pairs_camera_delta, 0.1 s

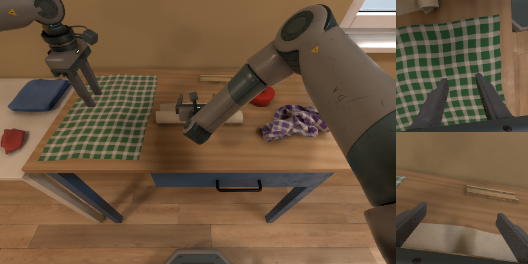R -2 -146 774, 0 -54 84, 100 0 0, 126. L -338 -113 596, 0 64 77, 0 77 -64, 50. Base. Head 0 50. Camera 1408, 0 -63 -77

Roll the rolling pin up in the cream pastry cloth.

R: position x=+0 y=+25 z=-31 rotation rx=+1.9 ry=+0.0 rz=+0.0 | L: position x=+0 y=+0 z=+0 | base forward=+0 left=+0 turn_left=+0.0 | head pan=-0.1 tilt=+0.1
